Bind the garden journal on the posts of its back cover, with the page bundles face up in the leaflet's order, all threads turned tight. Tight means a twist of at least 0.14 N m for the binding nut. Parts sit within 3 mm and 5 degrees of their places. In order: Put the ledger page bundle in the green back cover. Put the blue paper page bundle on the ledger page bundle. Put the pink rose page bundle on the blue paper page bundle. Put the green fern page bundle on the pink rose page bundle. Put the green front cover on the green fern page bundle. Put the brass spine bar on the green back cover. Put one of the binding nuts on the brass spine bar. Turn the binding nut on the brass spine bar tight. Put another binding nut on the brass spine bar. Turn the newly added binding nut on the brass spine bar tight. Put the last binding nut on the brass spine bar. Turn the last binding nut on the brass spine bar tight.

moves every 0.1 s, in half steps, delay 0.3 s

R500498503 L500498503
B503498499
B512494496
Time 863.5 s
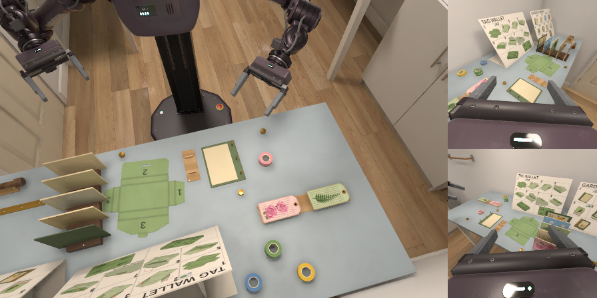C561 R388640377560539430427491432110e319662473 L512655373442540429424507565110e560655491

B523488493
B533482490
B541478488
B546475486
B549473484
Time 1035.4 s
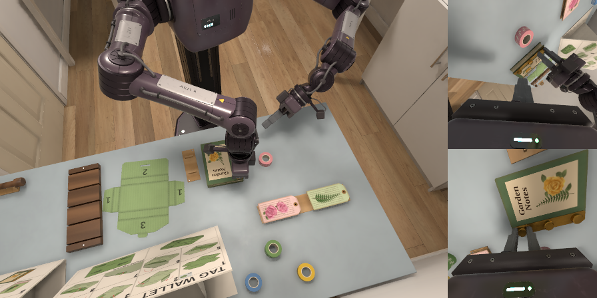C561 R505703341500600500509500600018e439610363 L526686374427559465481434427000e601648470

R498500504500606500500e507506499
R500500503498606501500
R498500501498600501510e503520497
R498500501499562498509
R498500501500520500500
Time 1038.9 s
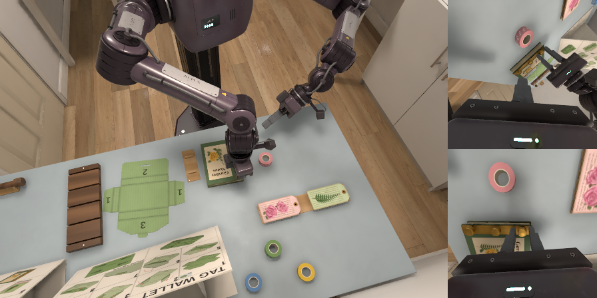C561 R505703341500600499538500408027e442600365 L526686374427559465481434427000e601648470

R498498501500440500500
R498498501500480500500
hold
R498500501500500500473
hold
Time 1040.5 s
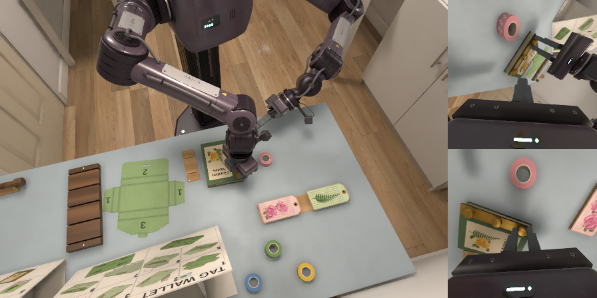C561 R505703341499600500543500410019e441602364 L513689372422546457473414457000e598656471

R498498501499602498500 L467520492484502500500
R500498503499604498500 L476522491
R500498503500604500500e503514497 L481522493
R500500503500604500500e508500501 L490512495
R500498503498604501500e508500501 L497502500
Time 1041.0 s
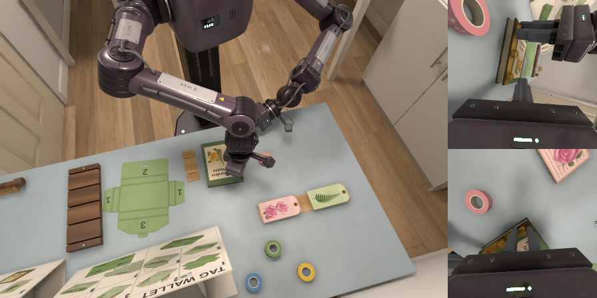C561 R505703341500600500456500410019e439608363 L501695370419534452471406483000e594662470

R498498501498604501500e506500500
R498498501500604500500e506500500
R498500501500604500500e506500500 L498500501
R498500501500602500500
R498500501500604500500e506502500
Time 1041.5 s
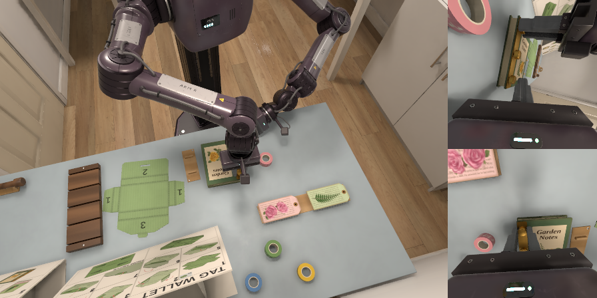C561 R505703341500600500400500499019e439609363 L500697369419534452471406483000e592664468

R498500501498604501500
R497500503498604501500e506498500
R498500504499604498500
R498500504500604500500e506500500
R500500503500604500500
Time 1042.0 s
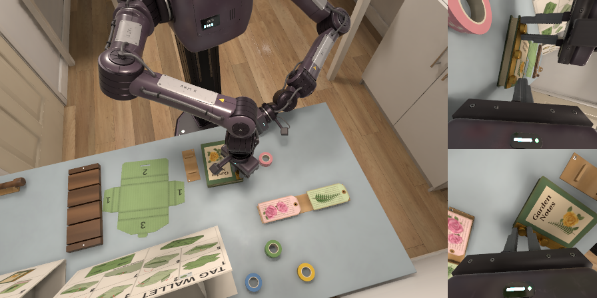C561 R505703341499600500437500578019e439610363 L499697368419534452471406482000e592664468

R500500503500604500500e506502500
R500500503500604500500e506500500
R500500503500602500500e506500500
R500500503499602498500e506500500
R498500504499604498500
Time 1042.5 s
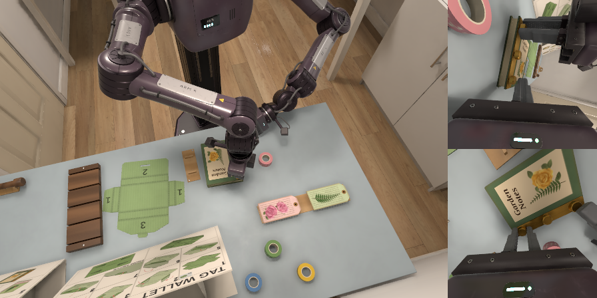C561 R505703341499600500541500591019e439610363 L499697368419534452471406482000e592664468

R498500504500598500510
R498500501500560500508
hold
R500500503500502500500
hold
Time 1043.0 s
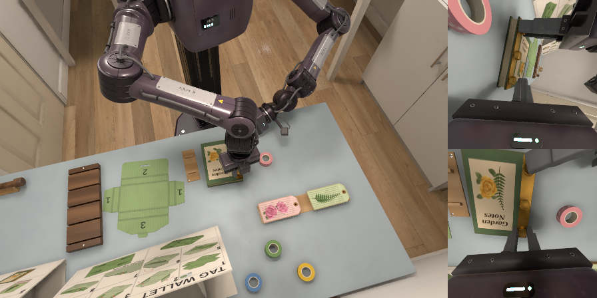C561 R505703341500600500596500529019e438612362 L499697368419534452471406482000e592664468

hold
R498498501500492500500
R498496501500456500500e510488502 L500502503
R500496503500416500500 L500508503
R500496503500400500500 L500510503
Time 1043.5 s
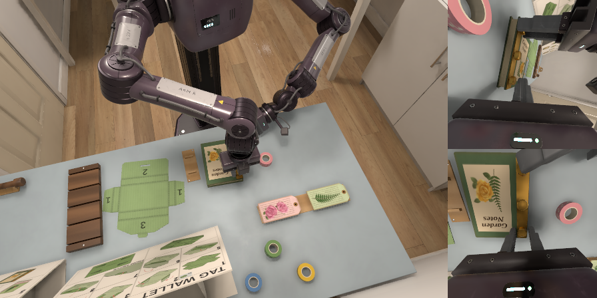C561 R505704341499600500595501530027e438612362 L499697368419534452471406482000e592664468

R498498501500396500500e512478505 L498508501
R498498501500396500500 L498508501
R498498501500396500500 L500512503
R498498501500396500500e517476507 L498514501
R500498500500398500500 L498514501
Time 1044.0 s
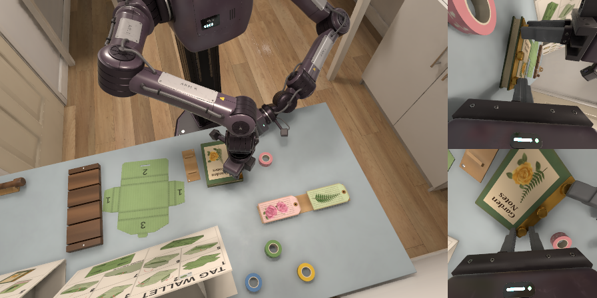C561 R505703341499600500543501590027e439608363 L499699368419534452471406483000e591665468

R500498500500398500500 L498514501
R498500501500396500500e508492503
R497498500500396500500e503502500
R497500500501396502500
R498500501500396500500e504506499
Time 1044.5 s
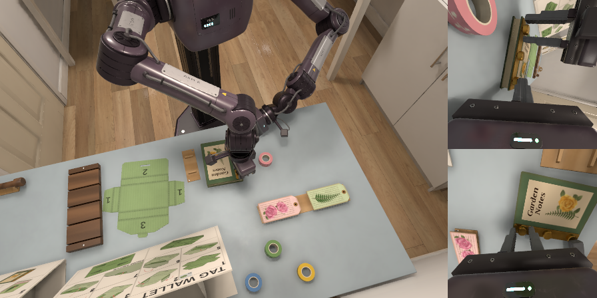C561 R506703342500600500439500579027e442601365 L499699368419532452472405484000e591665468

R500498500500396500500e500508497
R497500500500396500500e502504499
R498498501500396500500
R498498501500398500500e503502500
R498498501500398500500e500510497
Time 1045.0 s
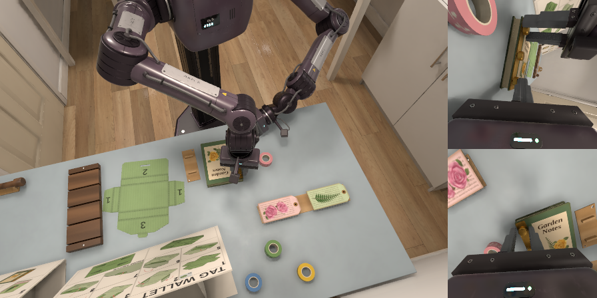C561 R505703341499600500400499501027e442601365 L499699368419533452472405484000e591665468

R497500500501396502500
R497500500501396502500e504504499
R500500500502396499500
R498500501502396499500e503502500
R498498501500396500500e503502500
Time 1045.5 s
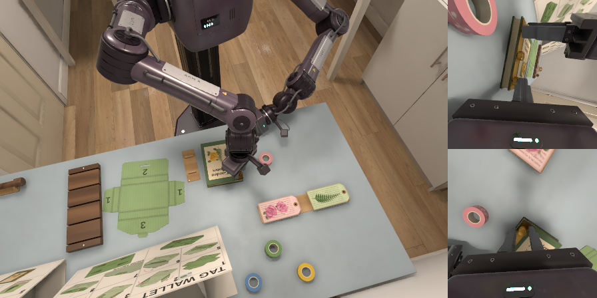C561 R505703341499600500454499411027e442601365 L499699368419532452472405484000e591665468

R498500501500398500500e504504499
R500500500500396500500e504504499
R497500500500396500500e506502500
R497498500500396500500 L500514503
R498498501500404500473
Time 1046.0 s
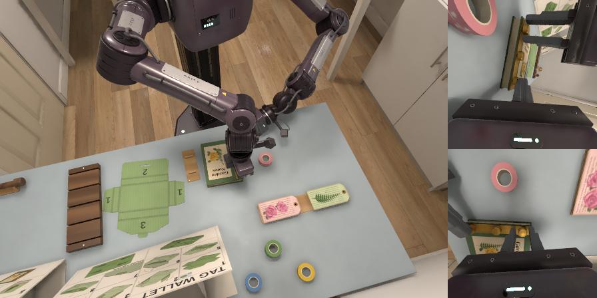C561 R505703342500600500550500413027e442601365 L499699368419532452472405484000e591665468

R500498500500442500500
R500500500501480502500
hold
hold
hold
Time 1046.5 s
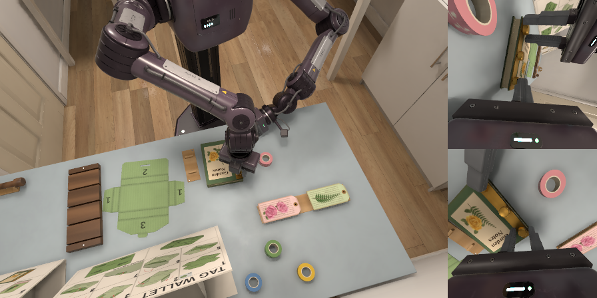C561 R505703341499600500593500463027e444598366 L499699368419532452472405484000e591665468

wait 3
R498498501499546498500
R498498501499594498500
R498498501499608498500
R498498501499606498500
R498498501500606500500
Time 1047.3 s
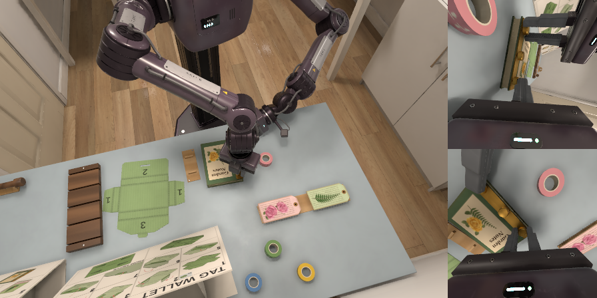C561 R505703341499600500581500441019e442601365 L499699368419532452472405484000e591665468

R498498501500608500500
R498498501499608498500
R498500501499608498500
R500500503500608500500e502508499
R500500503500608500500e506498500
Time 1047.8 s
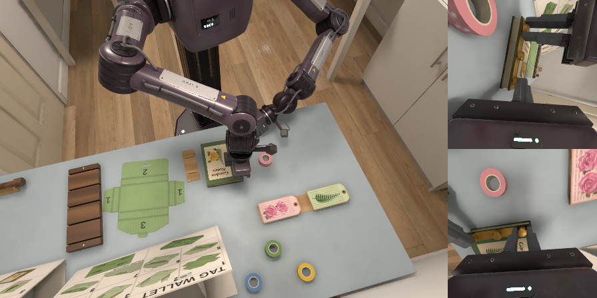C561 R505703341499600500490500401019e439608363 L499699368419532452472405484000e591665468

R500500503500608500500e506498500
R500500503500608500500e503502500
R500500503500608500500e503502500
R500500503500608500500e503502500
R500500503500608500500e506500500
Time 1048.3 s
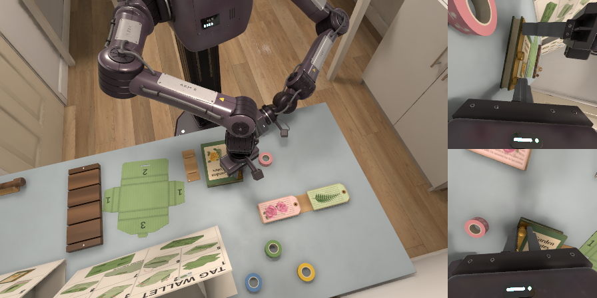C561 R505703341499600500409499459018e439609363 L499699368419532452472405484000e591665468

R500500500499610498500e504506499
R500500500499610498500e502508499
R498500501500602500500e506502500
R497500500500562500500
R497500500500522500500
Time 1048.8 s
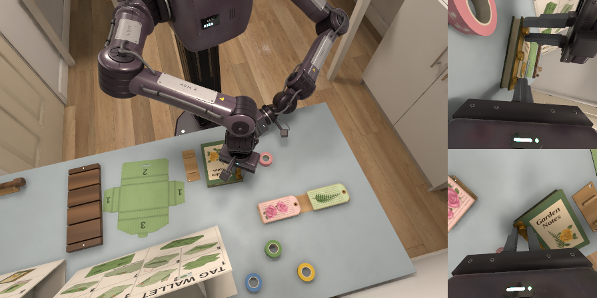C561 R505703341500600500412500548020e439609363 L499699368419532452472405484000e591665468

hold
hold
hold
hold
hold
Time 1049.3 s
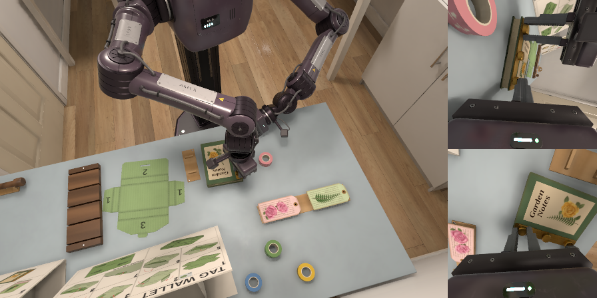C561 R505703341500600500445500584018e439609363 L499699368419532452472405484000e591665468

hold
hold
R497500500500500500512
hold
hold
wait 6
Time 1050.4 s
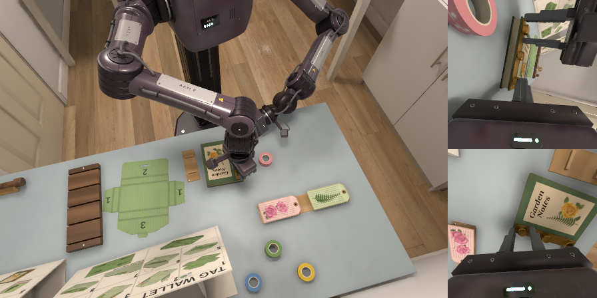C561 R505703341500600500445500584030e439610363 L499699368419532452472405484000e591665468

hold
R501498502
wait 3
R498476501500500500540 L500496503
R499452498499500496500e494468505 L502478506503500497540
R497438484494504484500e458462507 L515460514502502499540
R491428468486504472500 L526452520502504496540
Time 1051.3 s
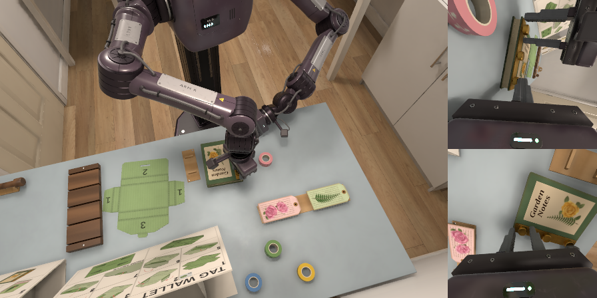C561 R505701341500600500445500584030e439609363 L499699368419533452471406483000e591665468

R483414451478500466500 L523446517509512489540
R480408441474498467500 L514442507517518477540
R478434445476496479500 L501434489517514461540e504422417
R480466456484494490500 L490428479513506451531e490406397
R487488476492496497500 L492428488505494448500
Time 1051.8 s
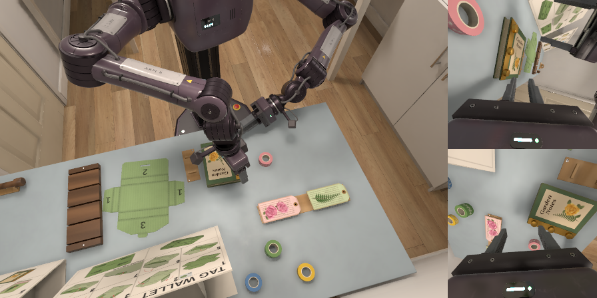C561 R503682332521597487449522583070e422602365 L505688372418541459464409480032e596659469

R496496495497498500500 L500432503498482449500
L507442518493474456500
L510456523490472461500
L509484516491474471500e482442470
L508506506493480482500e491454484
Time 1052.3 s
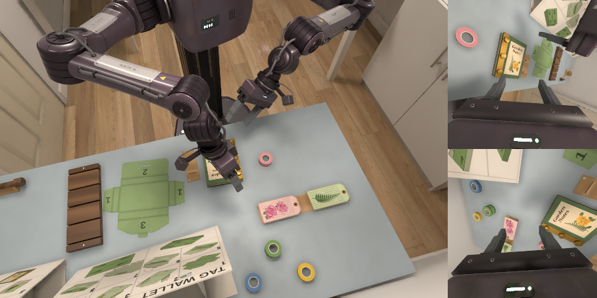C561 R500676324529593478448534578070e412601368 L504668370451576457429437469070e593631445

L505510503495490491500
hold
L500500503500500500500
hold
hold
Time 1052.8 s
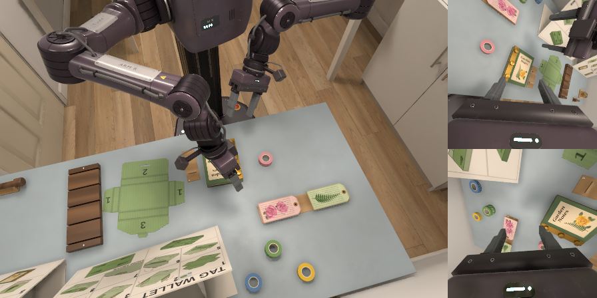C561 R500676324529593478448534578070e412601368 L506667372471579446424447462070e591622441

hold
hold
L500500503
hold
hold
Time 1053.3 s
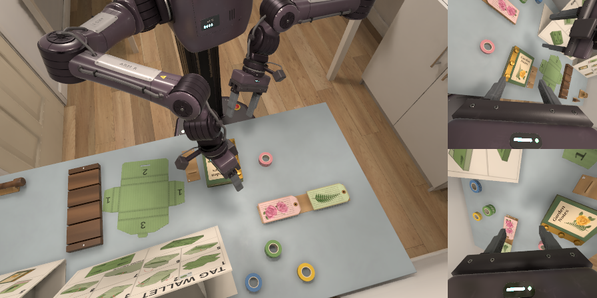C561 R500676324529593478448534578070e412601368 L506667372471579447425447462070e591622441

hold
hold
hold
hold
hold
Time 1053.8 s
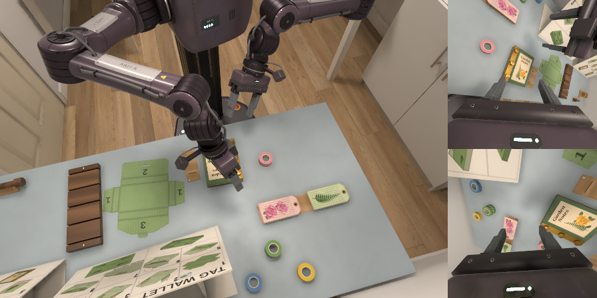C561 R500676324529593478448534578070e412601368 L506667371471579447425447462070e591622441

done
